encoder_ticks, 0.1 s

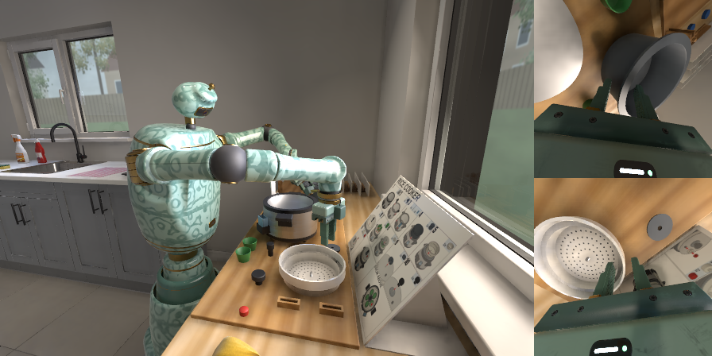R joints 108 20 -108 65 -106 94 -136, 624 -154 98, 0 0 -100, 50 87 0, 30. L joints 121 55 -124 119 88 -98 54, 526 344 109, 40 40 -83, 58 59 56, 40. Torso joints 252. Base. Camera 615 -840 457, -24 94 -24, 97 24 -3
3278,2278,822,2782,842,3119,499,30,3426,2670,640,3401,3052,937,2666,40,252,0,0,2048

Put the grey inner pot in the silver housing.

3278,2278,822,2782,842,3119,499,30,3426,2668,641,3401,3054,936,2667,0,252,0,0,2048
